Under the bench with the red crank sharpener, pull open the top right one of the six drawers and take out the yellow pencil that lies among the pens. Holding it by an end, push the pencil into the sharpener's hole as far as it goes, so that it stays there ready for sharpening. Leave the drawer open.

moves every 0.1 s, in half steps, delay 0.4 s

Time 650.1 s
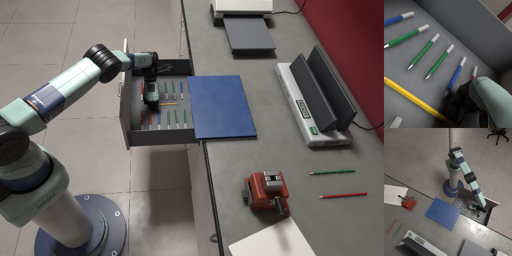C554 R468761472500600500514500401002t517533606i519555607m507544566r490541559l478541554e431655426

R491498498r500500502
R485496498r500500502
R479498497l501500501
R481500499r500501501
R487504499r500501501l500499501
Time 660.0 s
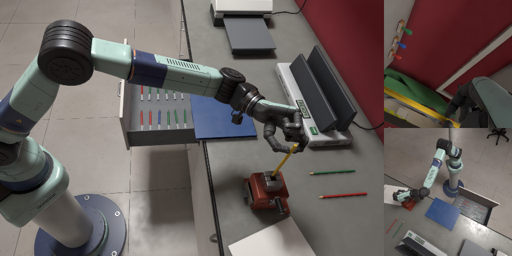C554 R563624325510502400599489509000t517536606i519554608m506545564r490542557l478541552e440591360

R500510500t502503498
R500512500
R500510500
R500506500
hold
hold
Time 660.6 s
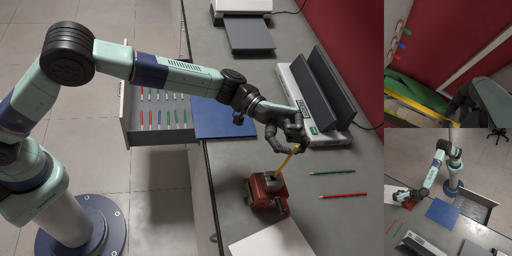C554 R563625325510502401599489510000t517536606i519554608m506545564r490542557l478541552e441592360

hold
R498506500
R498510500
R500518498500500502500
R501524498501500504500
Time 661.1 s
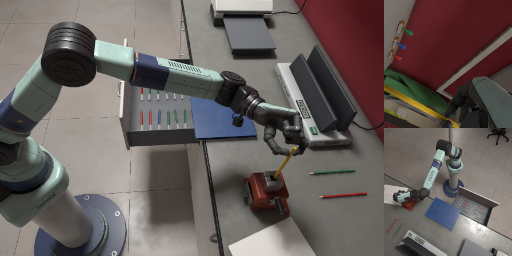C554 R563626325510502401599489510000t518535606i519553608m506545564r490542557l478541552e441592360

R503528497
R504528499501500504500e508508492
R504524499501500504500
R504520499
R502514501
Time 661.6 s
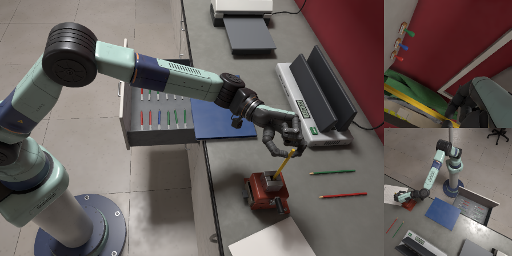C554 R563629325510502401599489510000t518535606i519553608m506545564r490542557l478541552e442593360

hold
R500504500
hold
hold
hold
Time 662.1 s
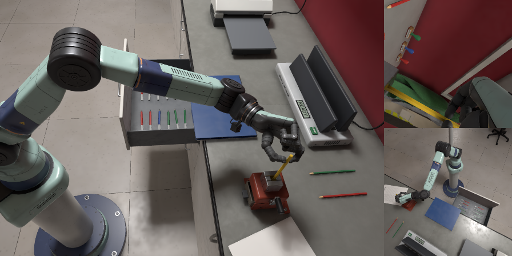C554 R564634325510503401599492509000t518535606i519553608m506545564r490542557l478541552e444595359

Rt500505498i501494496l501500501
Rt501510496i502490494m500499501r500500501
R500502500t502515492i503486490
R500504500m500500499r500501499l500500499
R500506500t502516492i504485489
R500506500r500501498
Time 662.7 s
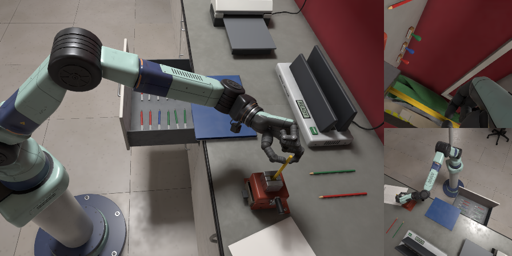C554 R564634325510503401599492510000t518535606i519553608m506545564r490542557l478541552e444595359

R500508500m500500499
R500510500
hold
R500500500
hold
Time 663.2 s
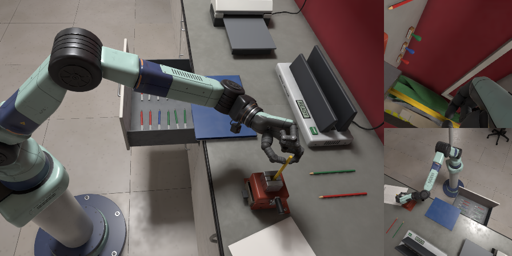C554 R564635325510503401599492510000t517536606i519554608m506545564r490543557l478541552e444595360

hold
hold
hold
hold
hold
R500498500t503512494i503488492
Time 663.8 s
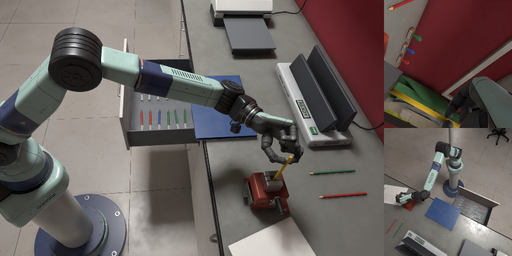C554 R564635324510503401599492510000t516536607i519554609m506545563r490543556l478541551e444595360

Rt501504498i501496497
Rt500499500i500501500
Rt500497500i500503500
Rt500494500i499505500
Rt500489500i498514499m500499505r500498503l500499502
Rt501493500i499511499m500498507r500497504l501498506
Rt500497500m500499507r500498507
R499500504t500496500i499506500m500500506l500500502
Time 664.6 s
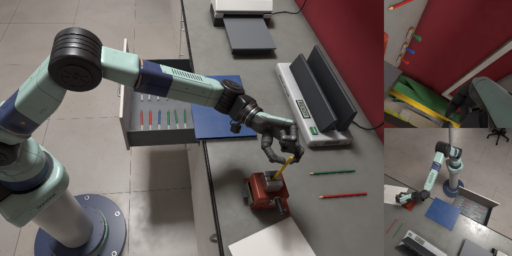C554 R564635324510503401599492510001t516534607i519556609m506545563r490543556l478541551e444595360

R499498519t499493501i499507500m500501504r500500504l500500502
R496496540i499506500
R493488562t500496500m500500501r500500502
R493478576m500500501l500500502
R493466578
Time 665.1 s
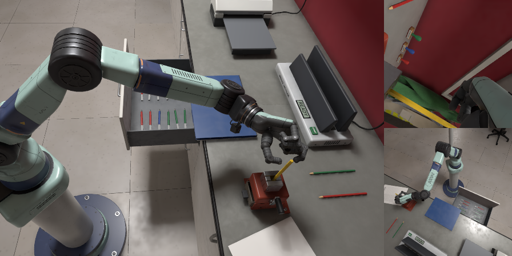C554 R564635325510503401599492509017t517524607i517570608m506543572r490540563l478540557e444595360

R494460572
R493460560l501500500
R494466549
R496478532
hold
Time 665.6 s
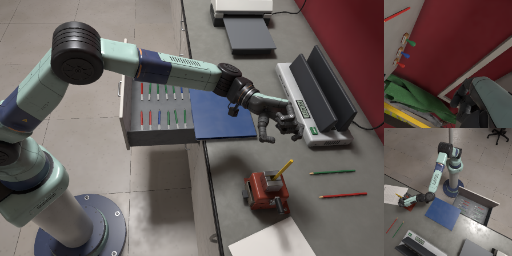C554 R562630340510503401599492510025t517519607i516574608m506544574r490540566l478539560e442594365

R500496502
hold
hold
hold
hold
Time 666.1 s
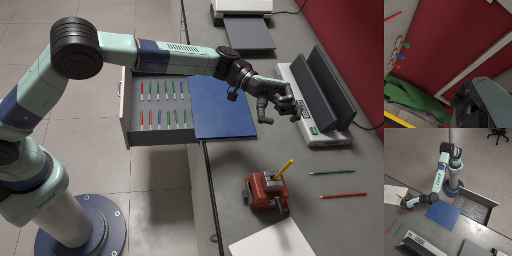C554 R561625347510503401599492509025t517519607i516574608m506544574r490540566l479539559e441594368

hold
hold
hold
hold
hold
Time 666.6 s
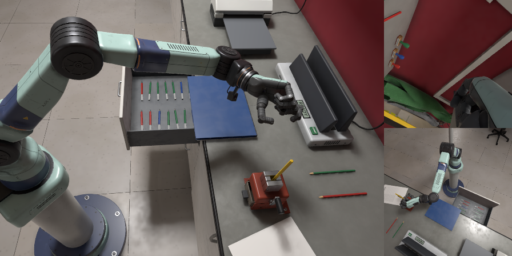C554 R561625347510503401599492510025t517519607i516574608m506544574r490540566l479539559e441594368

hold
hold
hold
